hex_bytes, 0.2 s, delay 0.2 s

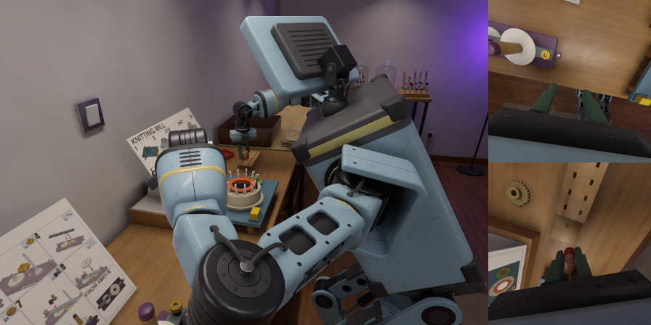R -20 514 1214, -1 100 1, 96 0 27, 21. L -113 408 524, 1 100 0, 30 0 95, 50. Base. Camera 620, -1 41 91, 100 4 0

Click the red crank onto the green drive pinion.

7137A27A680D808458FF58008008008008008008B9800800800
